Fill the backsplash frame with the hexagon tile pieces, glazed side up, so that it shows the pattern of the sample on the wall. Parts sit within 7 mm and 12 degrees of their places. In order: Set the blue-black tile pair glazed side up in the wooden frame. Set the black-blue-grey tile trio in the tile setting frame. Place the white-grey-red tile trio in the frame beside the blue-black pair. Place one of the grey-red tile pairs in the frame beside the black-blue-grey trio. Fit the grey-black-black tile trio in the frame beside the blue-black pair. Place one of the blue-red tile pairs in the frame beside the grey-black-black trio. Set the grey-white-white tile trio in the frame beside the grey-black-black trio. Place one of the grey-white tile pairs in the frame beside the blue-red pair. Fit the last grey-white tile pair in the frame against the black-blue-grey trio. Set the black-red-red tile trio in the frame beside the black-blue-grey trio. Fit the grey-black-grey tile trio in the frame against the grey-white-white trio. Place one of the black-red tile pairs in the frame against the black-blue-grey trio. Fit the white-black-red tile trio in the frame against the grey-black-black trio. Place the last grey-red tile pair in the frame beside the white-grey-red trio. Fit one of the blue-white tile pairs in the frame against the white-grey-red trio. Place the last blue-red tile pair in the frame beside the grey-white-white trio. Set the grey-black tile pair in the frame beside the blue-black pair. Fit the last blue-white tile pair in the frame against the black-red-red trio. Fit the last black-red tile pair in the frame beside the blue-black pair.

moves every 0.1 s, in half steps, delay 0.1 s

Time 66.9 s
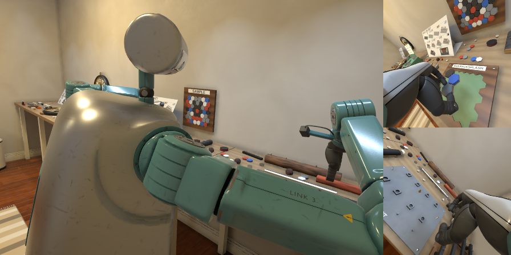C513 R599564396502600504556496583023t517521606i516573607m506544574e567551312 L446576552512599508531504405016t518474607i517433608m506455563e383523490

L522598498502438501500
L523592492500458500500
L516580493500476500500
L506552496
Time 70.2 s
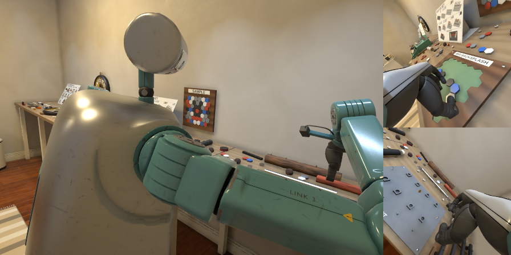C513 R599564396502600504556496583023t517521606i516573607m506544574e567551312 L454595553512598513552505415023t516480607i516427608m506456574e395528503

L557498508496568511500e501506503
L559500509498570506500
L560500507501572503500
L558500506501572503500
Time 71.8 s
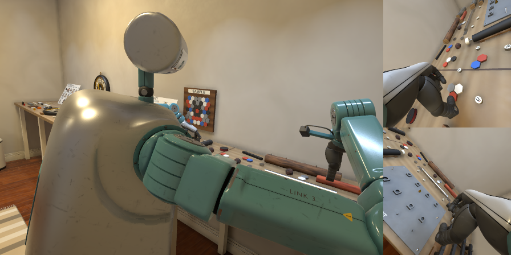C513 R599564396502600504556496583023t517521606i516573607m506544574e567551312 L504595559504600499400504493023t516480607i516427608m506456574e420542516

L529526503504536501500
L516540502502520501500
L506536500500510500500
L502524501
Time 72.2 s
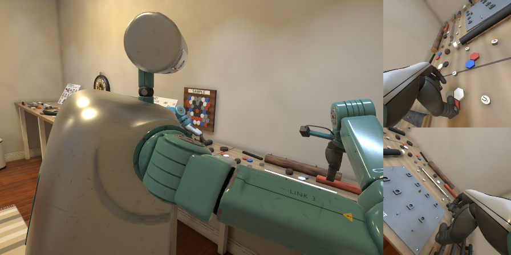C513 R599564396502600504556496583023t517521606i516573607m506544574e567551312 L510602559504600499402504518023t516480607i516427608m506456574e434549517

L499512502
hold
L500502500
hold
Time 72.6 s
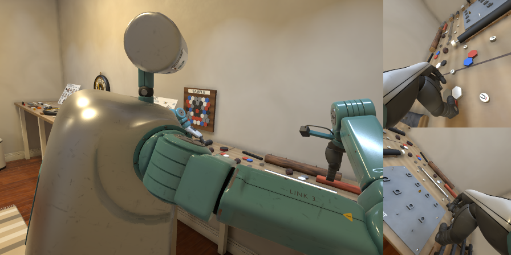C513 R599564396502600504556495583023t517521606i516573607m506544574e567551312 L510603559504600499402504518023t516480607i516427608m506456574e435549517

L500500500
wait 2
L500510500
L500522500500498500500
L500532500
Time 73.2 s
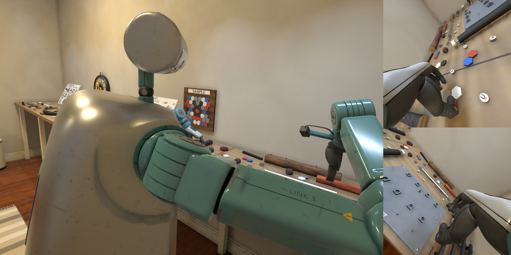C513 R599564396502600504556496583023t517521606i516573607m506544574e567551312 L510604559504600499402504518023t516480607i516427608m506456574e435550517

L500534500e501504498
L500528500
L499520502t501497499i501503499
L500512500t501494499i501506499
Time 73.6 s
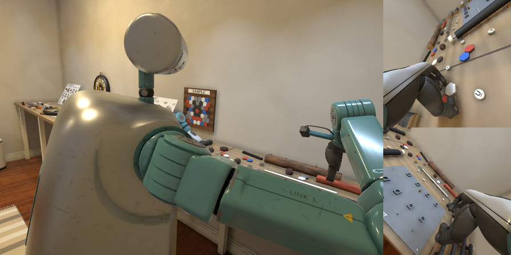C513 R599564396502600504556496583023t517521606i516573607m506544574e567551312 L510610559504600499402504517023t516480607i516427608m506456574e436551517

L500506500
Li500505500
Lt500501500i500501500
Lt500497499i501505498m500500498
Lt501493497i502508496m500500497
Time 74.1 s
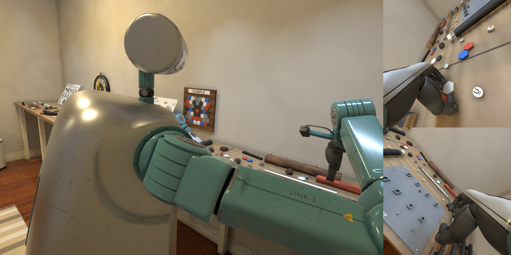C513 R599564396502600504556495583023t517521606i516573607m506544574e567551312 L510612559504600499402504517017t517476606i517432608m506456574e436552517

Lt501491497i502509496m500500497
Lt501489497i501511497m500500497
Lm500500497
L500498500i501511496m500500497
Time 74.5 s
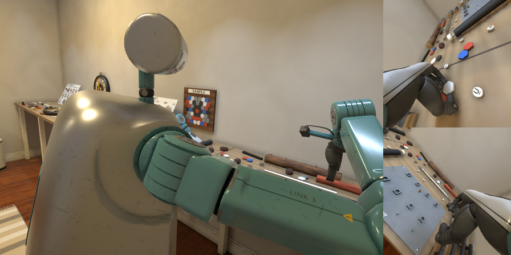C513 R599564396502600504556496583023t517521606i516573607m506544574e567551312 L510612559504600499402504517016t517475606i518433607m506456571e436552517

L500496500m500500497
L500490500
L500478500m500500497
L497452501500498500500
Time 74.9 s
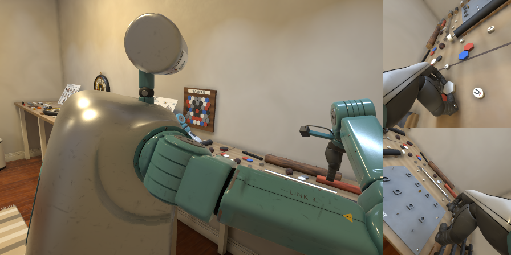C513 R599564396502600504556496583023t517521606i516573607m506544574e567551312 L510611559504600499402504517015t517475607i517433608m506456567e436552517

L495428507500494500500m500500497
L484424517500480500500
L470436531500466500500
L451458547500446500500m500499499
